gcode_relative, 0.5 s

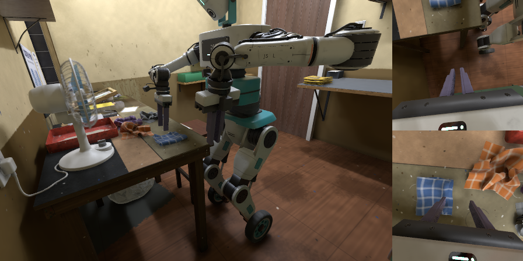R 393 -126 798, 12 0 -99, -6 -100 0, 74. L 383 296 872, 0 -19 -98, -100 0 0, 16. Base. Camera 714 744 1134, -47 -79 -38, -84 53 -6

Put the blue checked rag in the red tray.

T1 G91 G1 X-7.3 Y61.3 Z12.6 A0.4 B-10.7 C-0.1 S74.3
